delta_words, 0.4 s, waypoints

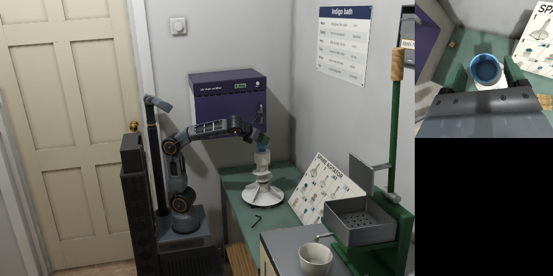R 222 623 1564, 67 58 45, 56 -1 -83, 73. Base. Camera 963, -2 36 93, 100 6 0

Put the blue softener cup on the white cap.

R left 47 up 36 near 32 B500500500
